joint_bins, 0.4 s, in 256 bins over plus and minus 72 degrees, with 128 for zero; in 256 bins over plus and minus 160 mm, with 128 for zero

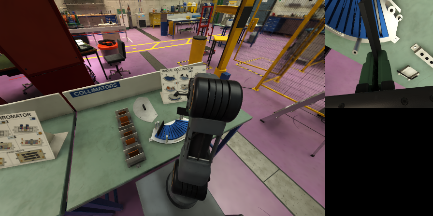R joints 38 11 111 0 57 -87, 373 -249 169, 0 0 -100, 75 -67 1, 4. Torso joints 494. Base. Camera 12 129 675, 63 -32 -71, -45 -89 0

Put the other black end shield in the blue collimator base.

129 138 134 128 112 128 0 128 128 128 128
